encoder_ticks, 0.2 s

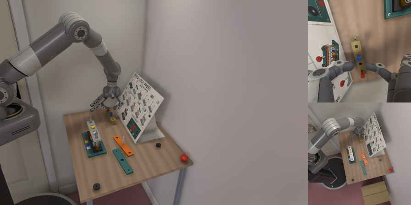R joints 26 48 26 96 -39 51 -136, 627 -55 863, -3 3 -100, -71 70 5, 28, tips 0 -27 158, 30 122 160, 0 25 160, -30 124 157. Torso joints 789. Base. Camera -228 -884 1543, 77 45 -46, 54 -84 9
2342,2597,2347,3143,1601,2628,498,28,0,-27,158,30,122,160,0,25,160,-30,124,157,789,0,0,2048

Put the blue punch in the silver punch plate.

2341,2597,2347,3141,1601,2631,497,27,0,-26,158,30,126,157,0,24,160,-30,125,158,789,0,0,2048
